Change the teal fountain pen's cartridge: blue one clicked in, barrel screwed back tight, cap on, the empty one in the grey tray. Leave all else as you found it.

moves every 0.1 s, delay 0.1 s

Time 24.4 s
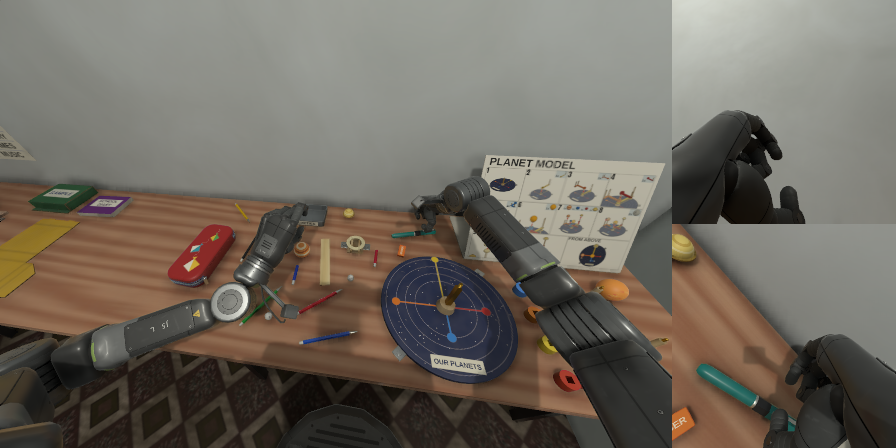C545 R566628382500600500486500599015t517526607i517568608m506543574r490540566l478540560e595590284 L481591348537530588472594479017t517476606i517430607m506456574r490460566l478461560e384597269 E509538

hold
L501499499
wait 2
R500506499
R500514499500501500500
R500521498
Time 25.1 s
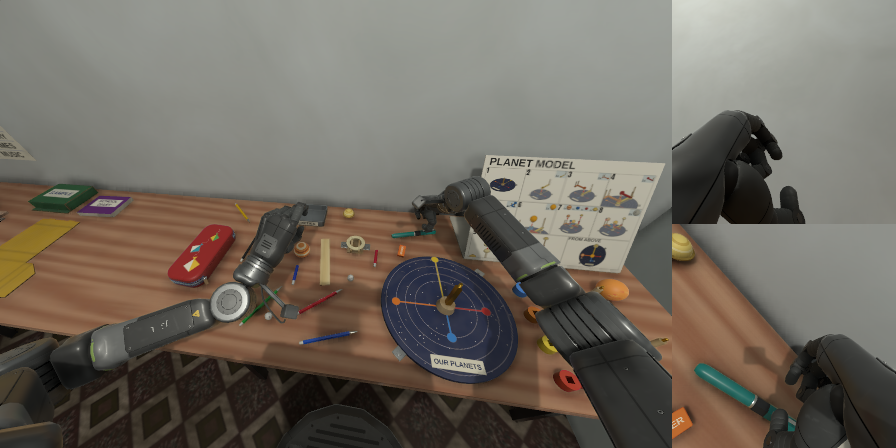C545 R567629382500600500486500599015t517526607i517568608m506543574r490540566l478540560e595590284 L481590348537530588472594479017t517476606i517430607m506456574r490460566l478461560e384597269 E509538

R500522499
R500520499
R500516499
R500512499
R500511499
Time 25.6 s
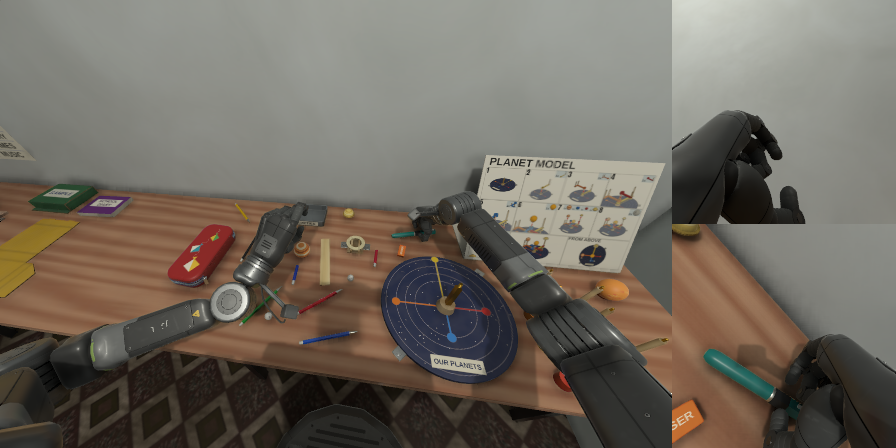C545 R567640382500600500487501599015t517526607i517568608m506543574r490540566l478540560e593594283 L481590348537530588472594479017t517476606i517430607m506456574r490460566l478461560e384597269 E509538

R500508499
R500505499
hold
hold
R501502498i500501501
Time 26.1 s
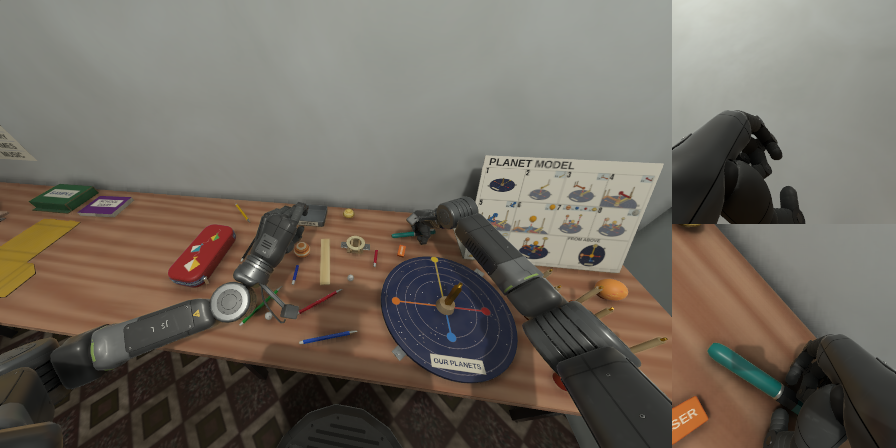C545 R567643383500600500486500599015t517526606i517568607m506543574r490540566l478540560e592595283 L481590348537530588472594479017t517476606i517430607m506456574r490460566l478461560e384597269 E509538

R501499498
R501497498t501499500m500500501
R501495498
R500494499i499501501
hold
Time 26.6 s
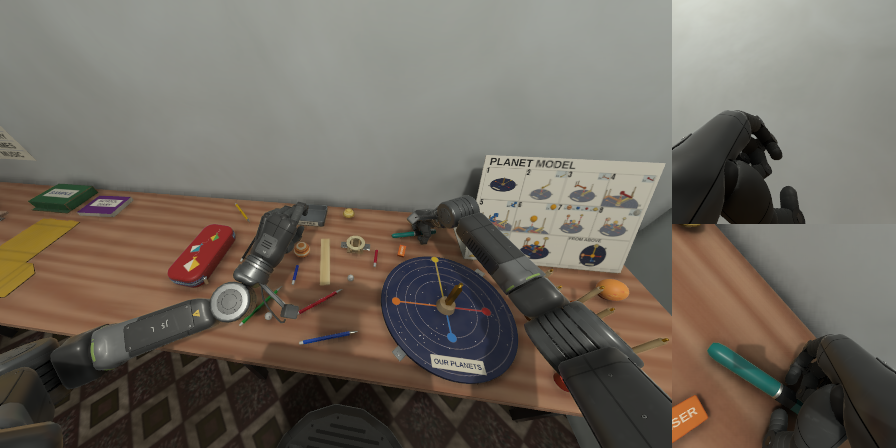C545 R567642382500600499487501599016t517525606i517569608m506543575r490540566l478540560e592595283 L481590348537530588472594479017t517476606i517430607m506456574r490460566l478461560e384597269 E509538

R500498499i500499500
Rt500503500i501497499
Rt500505500i501494499
hold
Ri500495500
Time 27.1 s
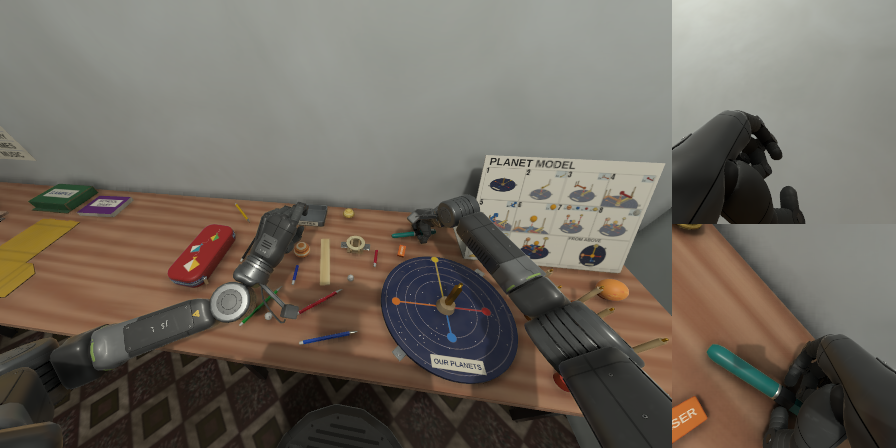C545 R567641382500600500486500599011t518528606i518565607m506543575r490540566l478540560e593595283 L481590348537530588472594479017t517476606i517430607m506456574r490460566l478461560e384597269 E509538

Ri500496500
Rt500501500i500496500
Rt500502500i501495500
Rt500504500i501495500
Rt500504498i500497498m500500499
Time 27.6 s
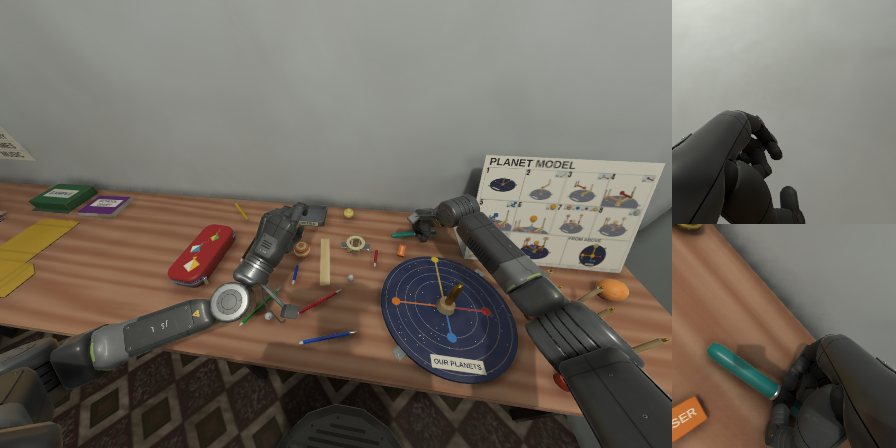C545 R567641382500600500487500599006t518530607i518560608m506543575r490540566l478540560e593595283 L481590348537530588472594479017t517476606i517430607m506456574r490460566l478461560e384597269 E509538

Ri500497498m500500498r500500498l501500498
Rt501505498i501495498
Ri501495498m500500498r500500498
Rl500500499
hold
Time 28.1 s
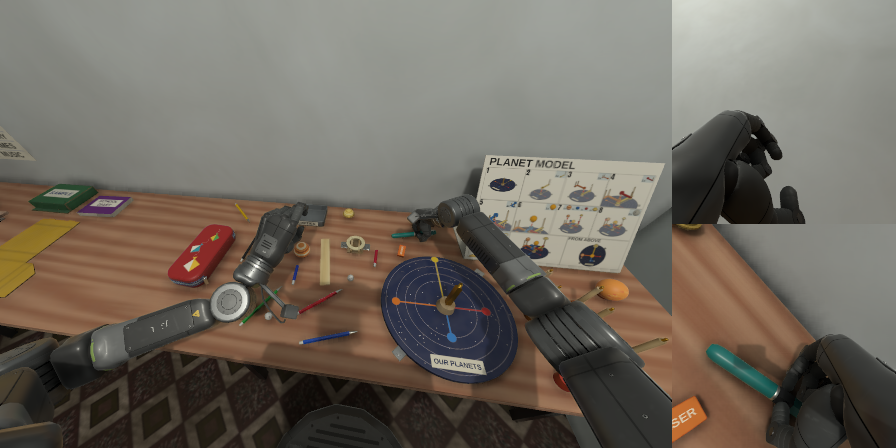C545 R567641382500600500486500599005t518532607i518560608m506543572r490540564l479540558e593595283 L481590348537530588472594479017t517476606i517430607m506456574r490460566l478461560e384597269 E509538

hold
R500497499
R500493499
R499486498
R497480496498502501500
R491473492496504503500 L504498498
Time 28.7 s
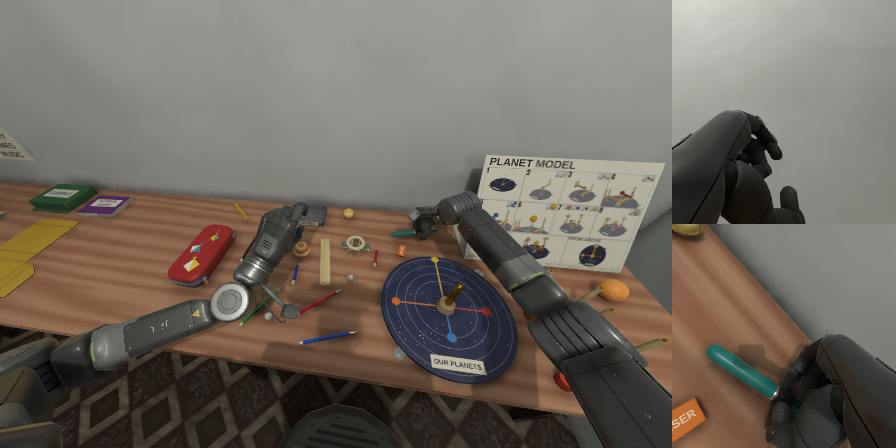C545 R566638381500600499487501599005t518532607i518560608m506543572r490540564l479540558e593594283 L481590348537530588472594479017t517476606i517430607m506456574r490460566l478461560e384597269 E509538

R485466487493507504500e502487507 L507499498
R481462483491509504500e501485508 L509499498
R478462480490510505500 L509499498
R474467477489509505500 L510498497
R470471474489509505500 L510498497
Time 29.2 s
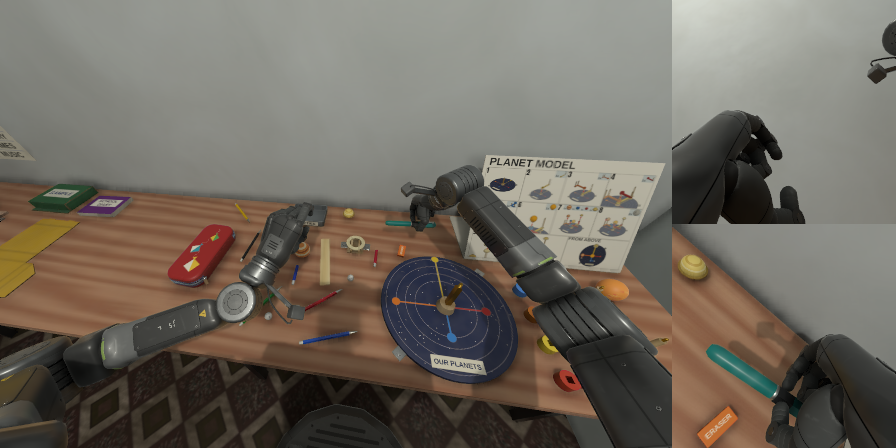C545 R557621373492599486500514599004t518532607i518560608m506543572r490540564l479540558e594589286 L484590348537530588472594479017t517476606i517430607m506456574r490460566l478461560e386599270 E509538

R468477472489510505500 L509498498
R466479470489510505500 L509499498
R466479469489510505500 L509499498
R466480470489510505500 L509499498
R466480470489510506500e486497507 L510498498
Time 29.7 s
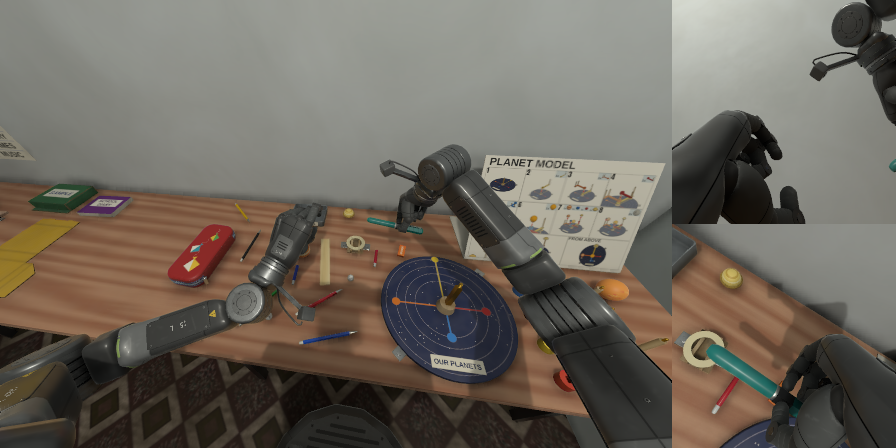C545 R540610358480593471515533593004t518532607i518560608m506543572r490540564l479540558e589587289 L489590347537530588472594479017t517476606i517430607m506456574r490460566l478461560e390603272 E509538

R466480470489510506500e492489508 L510499497
R468480470490509505500e499481509 L509499497
R470481471490509504500e502478509 L510499497
R476485477492507504500e502480507 L510498498
R484490484494505503500e502484504 L509498498
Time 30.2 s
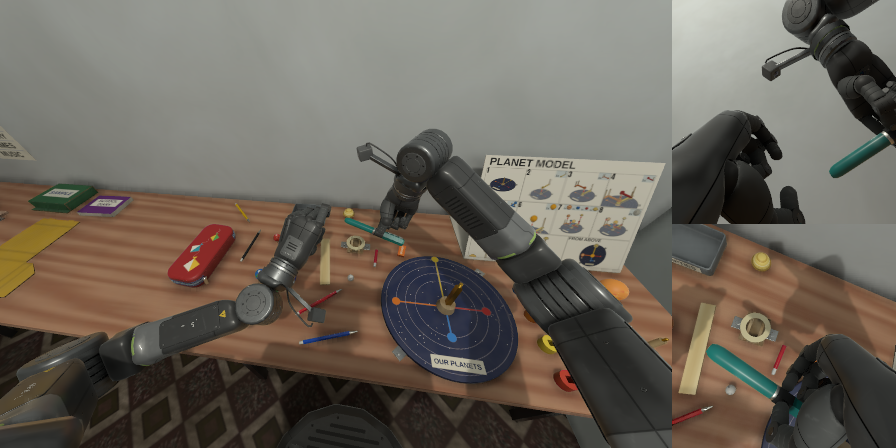C545 R523600343467585459527550582004t518532607i518560608m506543572r490540564l479540558e586581293 L494590346537530588472594479017t517476606i517430607m506456574r490460566l478461560e394605274 E509538

R492494492e501491502
hold
R500499499499500501500 L501499499
R500499499
hold
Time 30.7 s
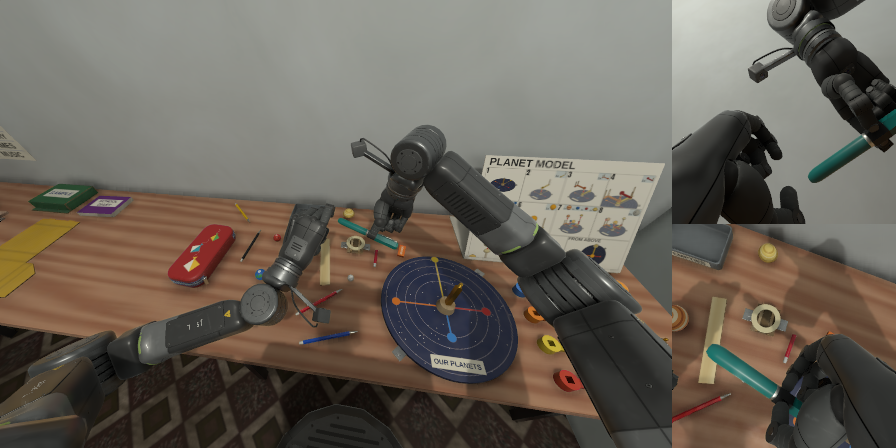C545 R520598340463582457528554579004t518532607i518560608m506543572r490540564l479540558e586577294 L496590346537530588472594479017t517476606i517430607m506456574r490460566l478461560e396607275 E509538

hold
hold
L507501498
L514504497500501499500
L523507497499502498500e519512506
L528509498498502497500e523513508
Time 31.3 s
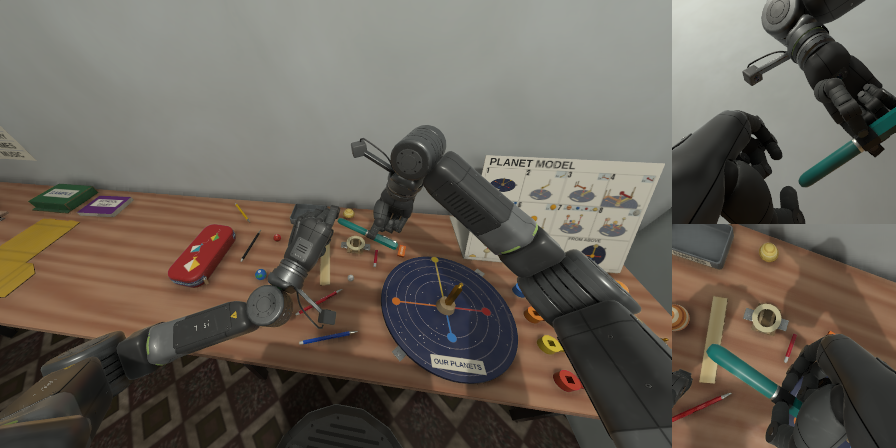C545 R520598340463582457528554579004t518532607i518560608m506543572r490540564l479540558e586577294 L499591346538530587473594479017t517476606i517430607m506456574r490460566l478461560e398608276 E509538

L525508502
L518507506
L510504507500501499500
L505502506
L502500503500500500500
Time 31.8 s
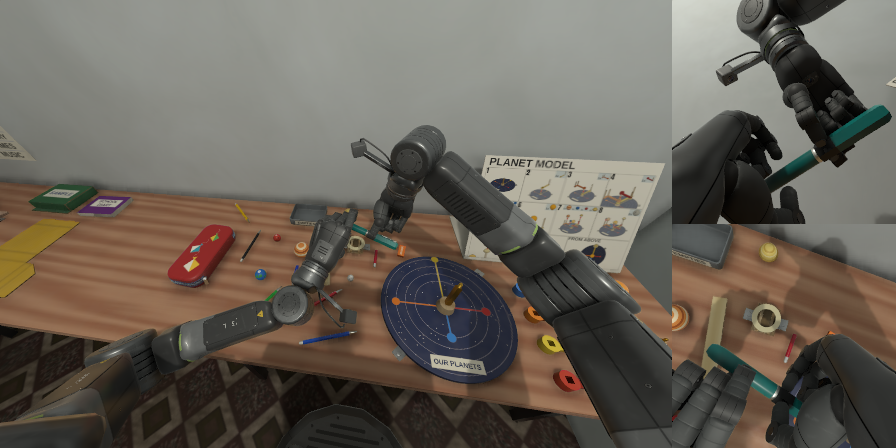C545 R520598340463582457528554579004t518532607i518560608m506543572r490540564l479540558e586577294 L509595348541531586475594478017t517476606i517430607m506456574r490460566l478461560e408613279 E509538

hold
L500499499
Lt500497500i500502500
Lt501495500i501505500
hold
Li501505500
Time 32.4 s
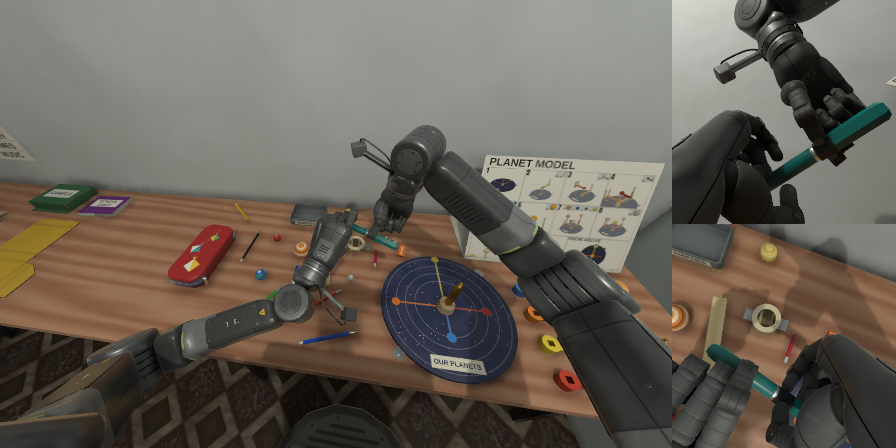C545 R520598340463582457528554579004t518532607i518560608m506543572r490540564l479540558e586577294 L509595349540531586475594478013t517473607i518433607m506456574r490460566l478461560e408614279 E509538

Lt500498500i500505500
Li500505500
Lt500498500i500505500
Lt500497500i500505500
Lt500496500i500505500
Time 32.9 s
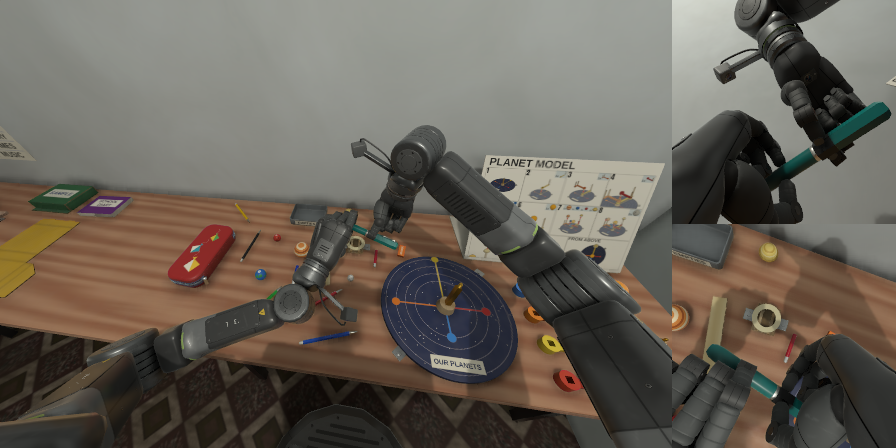C545 R520598340463582457528554579005t518532607i518560608m506543572r490540564l479540558e586577294 L509595349540531586475594478006t517469607i518440608m506457574r490460566l478461560e408614279 E509538

Lt500500499i500501500
Lt501492495i502508495m500500498r500500498l501499498
Lt502482489i504516488m500500497r500500497l501500497
Lt503476486i505521484m500500497
Lt503478487m500500497r500500497l501500497
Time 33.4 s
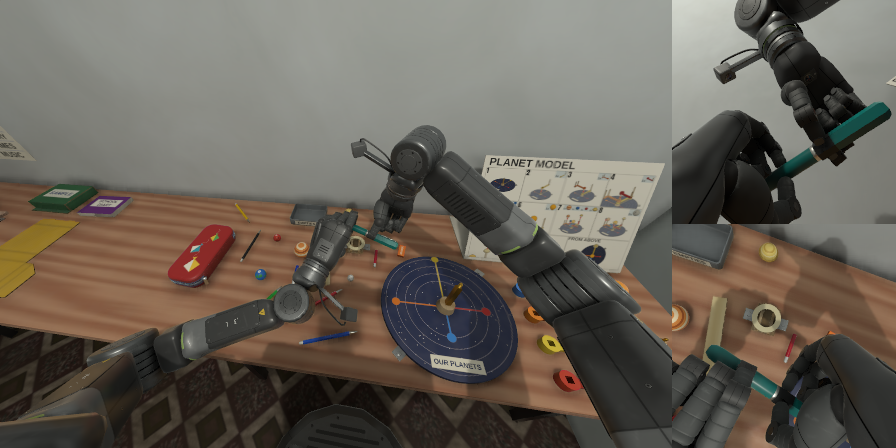C545 R520598340463582457528554579004t518532607i518560608m506543572r490540564l479540558e586577294 L509595349540531586475594478002t518467605i518442607m506456572r490460564l479461558e408614279 E509538

Lt503477486i505523484m500500497r500500497
Lm500500497l501500497
Lm500500497r500500497l500500498
hold
R500499499504500498500e504496500 L500499500497499502500i505523482m500500497r500500497l500500498
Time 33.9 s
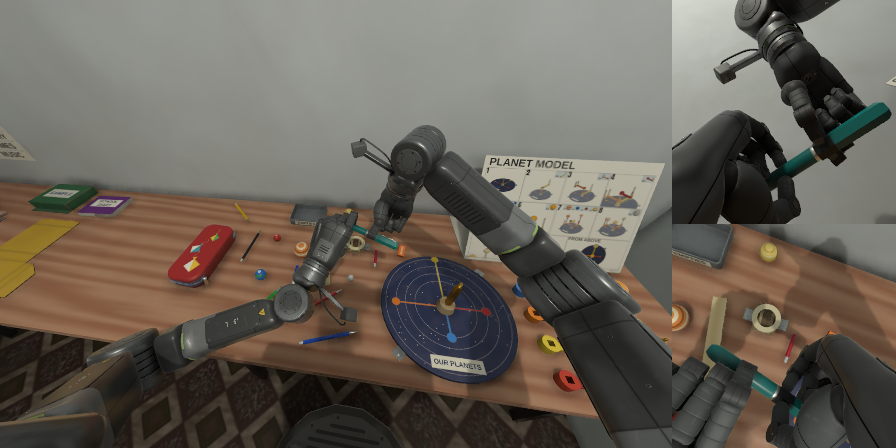C545 R520598340463582457528554579004t518532607i518560608m506543572r490540564l479540558e586577294 L509595349540531586475594478002t518466606i519442608m506456568r490460560l479461554e408613279 E509538

R500498498511501495500e509490499 L500498500490498505500
R500497498515502492500e513486498 L501497500485498507500m500500497r500499498l500499498
R500497497517503491500e512482499 L501497499484498509500
R500499497517503491500t499503499i501493496m500500499r500501499l500500499e509485500 L501499499484498509500
R500499498517502492500 L501499500483497509500m500499499r499499499l500499499
